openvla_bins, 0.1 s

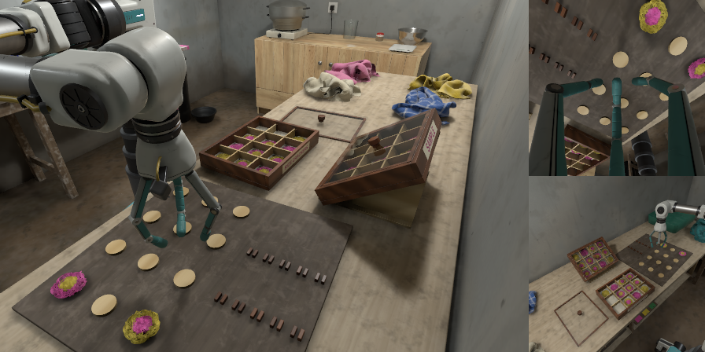R -142 95 554, 0 76 65, -94 -23 26, 59, tips 0 -38 200, 35 20 200, 27 -15 166. Base. Camera 472, -1 -83 -56

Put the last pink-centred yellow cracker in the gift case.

120 137 115 132 127 128 87 128 128 128 128 128 128 128 128 128 128 128 128
